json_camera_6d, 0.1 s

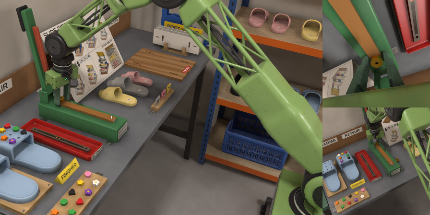R -365 -22 1377, -17 80 58, -58 40 -72, 34. Camera 834, 10 -84 -54
{"arm": {"position": [-0.365, -0.022, 1.377], "rotation": [0.800, 0.453, -0.394, -0.576, 0.395, -0.715], "gripper": 0.034}}

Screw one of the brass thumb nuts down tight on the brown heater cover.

{"arm": {"position": [-0.365, -0.022, 1.377], "rotation": [0.940, 0.308, -0.145, -0.289, 0.495, -0.819], "gripper": 0.034}}
